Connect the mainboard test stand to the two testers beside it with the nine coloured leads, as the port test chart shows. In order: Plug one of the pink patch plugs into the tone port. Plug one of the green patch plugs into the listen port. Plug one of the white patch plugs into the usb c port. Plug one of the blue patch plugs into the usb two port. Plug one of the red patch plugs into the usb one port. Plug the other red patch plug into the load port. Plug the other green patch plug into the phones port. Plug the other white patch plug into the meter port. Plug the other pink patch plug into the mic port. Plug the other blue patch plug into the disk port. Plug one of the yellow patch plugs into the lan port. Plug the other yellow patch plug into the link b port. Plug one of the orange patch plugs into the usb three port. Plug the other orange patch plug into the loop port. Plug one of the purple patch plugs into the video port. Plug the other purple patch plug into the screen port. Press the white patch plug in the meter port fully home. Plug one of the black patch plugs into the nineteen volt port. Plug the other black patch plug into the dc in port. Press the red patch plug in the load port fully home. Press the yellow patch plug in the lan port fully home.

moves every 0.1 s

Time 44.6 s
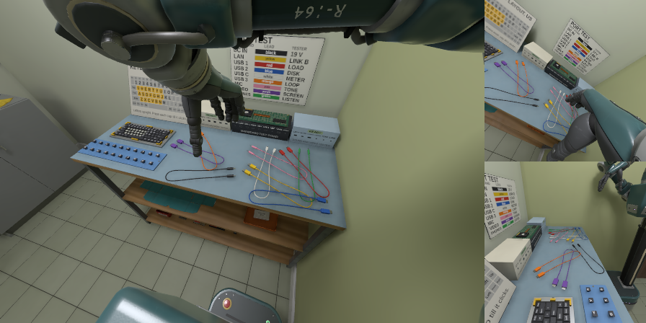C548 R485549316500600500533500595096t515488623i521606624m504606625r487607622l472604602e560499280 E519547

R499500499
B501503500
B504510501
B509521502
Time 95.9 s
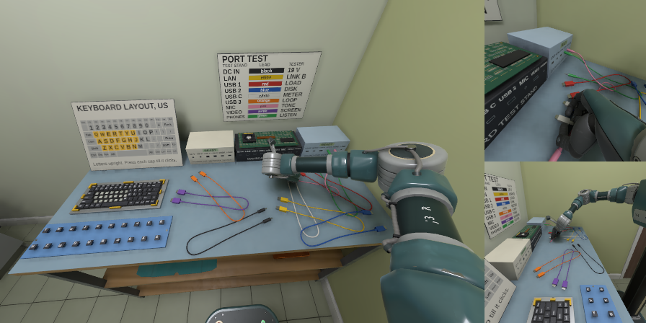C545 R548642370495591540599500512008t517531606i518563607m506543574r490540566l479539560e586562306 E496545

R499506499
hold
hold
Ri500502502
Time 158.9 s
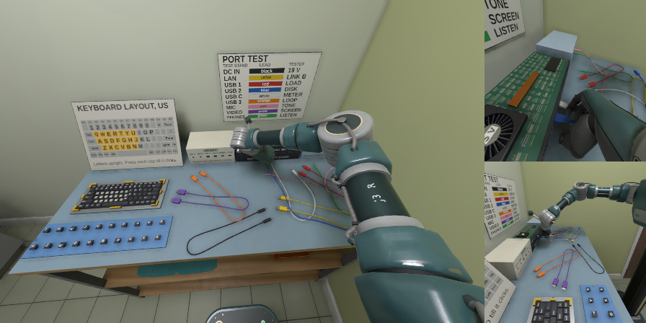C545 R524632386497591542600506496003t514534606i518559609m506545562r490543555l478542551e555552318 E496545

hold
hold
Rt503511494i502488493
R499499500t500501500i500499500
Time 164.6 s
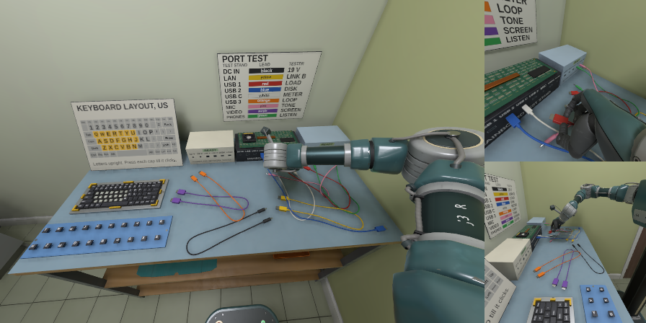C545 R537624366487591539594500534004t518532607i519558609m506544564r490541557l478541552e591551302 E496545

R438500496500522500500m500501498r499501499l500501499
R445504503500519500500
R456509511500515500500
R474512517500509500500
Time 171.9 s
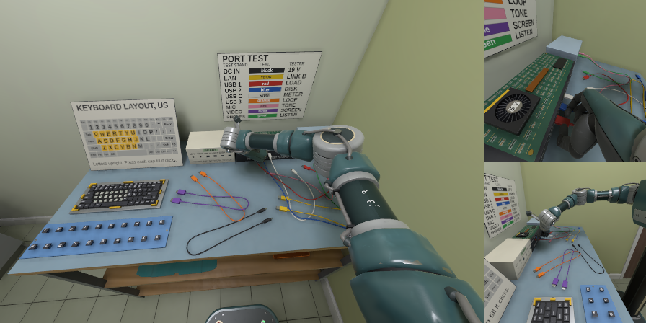C545 R516628386497591542600502503008t516530607i518561610m507545562r490543556l478542551e553561317 E496545

R517479488500493500500t501496500i500507499m500499504r500499504l501498502
R534484483500485499500t501498499i500505498m500499506r500499503l500499503
R553492483500477499500t501500499i500502498m500500507r500498506l501498505
R563497487500471499500m500500506r500499504l500499504
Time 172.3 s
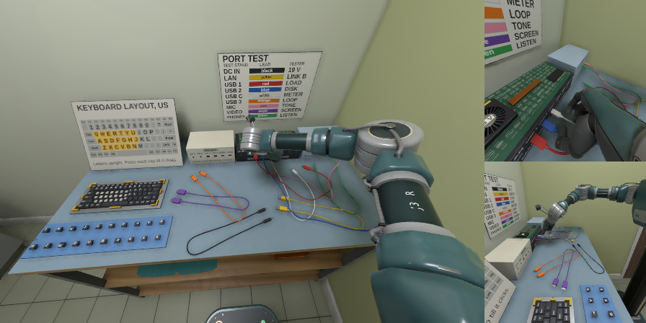C545 R531623380488591540596501527012t517528606i518566608m507544569r490541561l479540555e573554312 E496545

R567499489500469500500t500501500m500500505
R566499490500468500500m500500504r500500502l500500502
R566499489500468499500r500500502e564494440
R566498490501469499500r500500502l501500502
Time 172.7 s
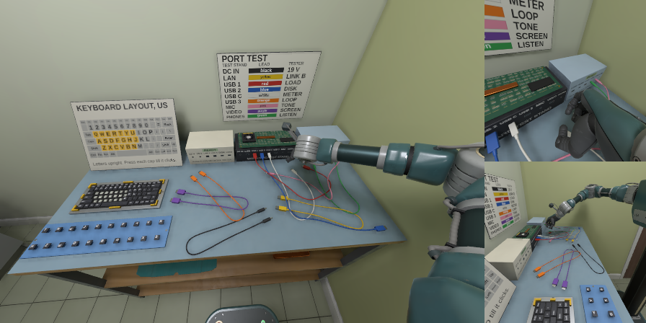C545 R558623376472591530575501567011t517529607i518566608m507544574r490541564l478540558e603550291 E496545

R563498491500471499500r500500502
R557500492500473499500
R541504495501481500500
R524508497502489500500r500500501
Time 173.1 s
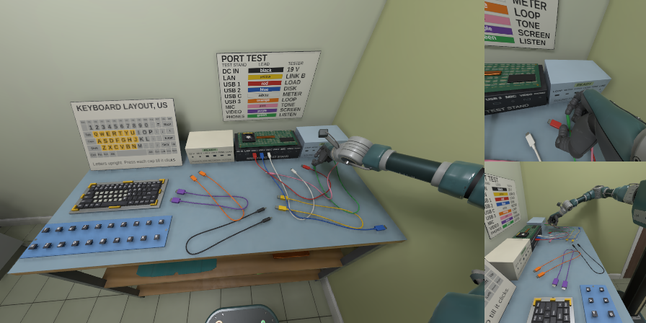C545 R578624374464591520549500587011t517529607i518566608m507544574r490541565l479540559e616551272 E496545

R509507498501495499500
hold
hold
hold
hold
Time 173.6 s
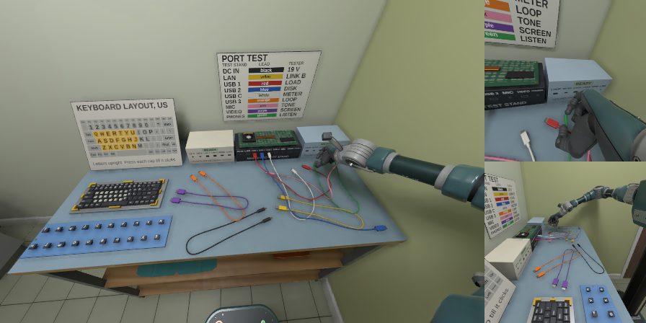C545 R580625373464591519547500588011t517529607i518566608m507544574r490541566l479540559e617552271 E496545

R497508502500501500500t500499500i499501500
R494517505500503500500
R492524508500505500500
R493526509500506500500t500499500e490507521
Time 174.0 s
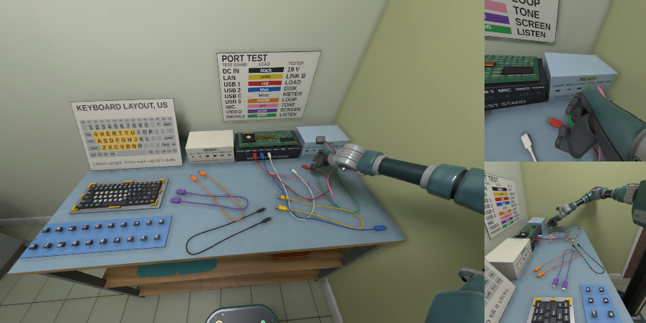C545 R578633376465591521551500586012t517528606i517567608m507544574r490541566l479540559e615554275 E496545

R494527506500505500500
R496524504500503500500
R498519501
R499513500
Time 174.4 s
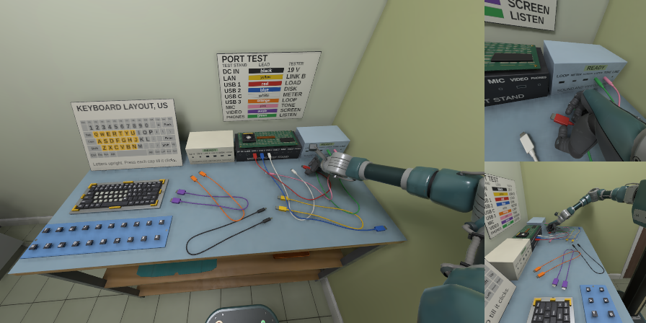C545 R577642378466591522554500584013t517527606i517567608m507544574r490541566l479540559e612557281 E496545

hold
R499503498
hold
hold
hold
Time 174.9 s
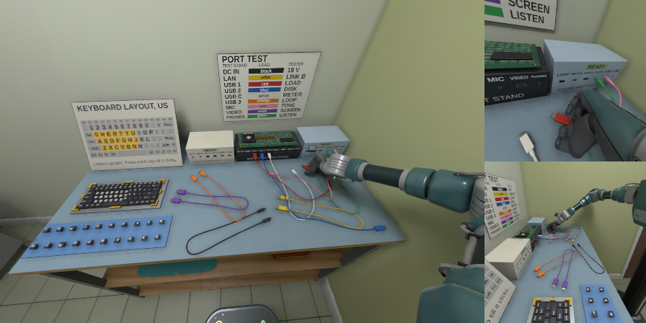C545 R577643378466591523554500584013t517527606i517567608m506544574r490541566l479540559e611558281 E496545

Rm499500500
hold
hold
hold
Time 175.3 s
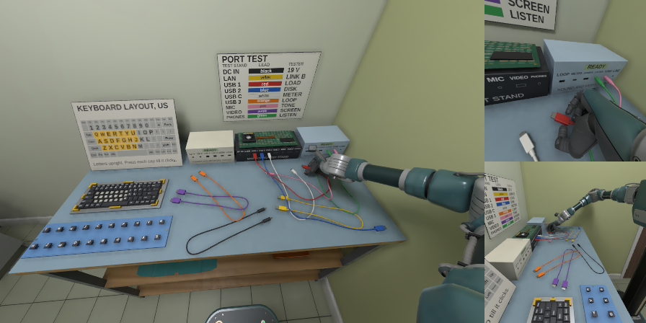C545 R577643378466591522554500584013t517527606i517567608m506544574r490541566l479540559e611558281 E496545

Rm500500501
Ri500499500
R499502498t500505500i501495500
R499501498
R499500499i500495500m501500500
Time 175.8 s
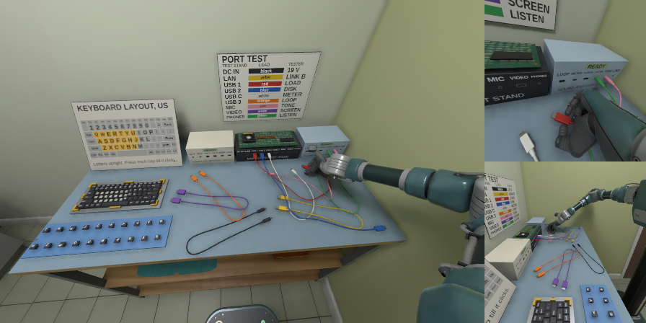C545 R577643378466591522554500584008t518530606i518563608m506543575r490541566l479540559e611558281 E496545

Ri500495500
Ri500495500
Rt500497500i500499499
Rt501505497i502493496m500500498r500500499l500500499
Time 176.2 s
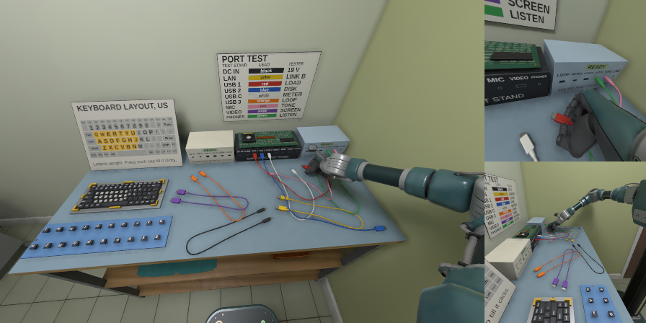C545 R577643378466591522554500584006t517531606i518560608m507543574r490541566l479540559e611558281 E496545

Rt502513493i503488492m500500497r500500497l500500497
R496498498t502518491i503485490m500500497
R492493499m500500497r500500497l501500498
R483489499500503500500t502518491i502482490m500500497r500500497l501501498
